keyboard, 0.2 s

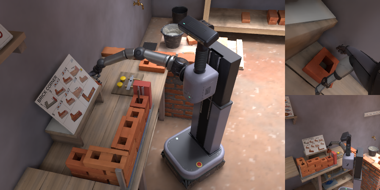R -464 1264 1359, -2 99 -12, -98 0 21, 81, tips 12 -28 92, 17 107 93, 3 107 94, -10 108 90. Base. Camera 1344, -5 72 69, 100 7 0

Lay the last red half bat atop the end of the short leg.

-
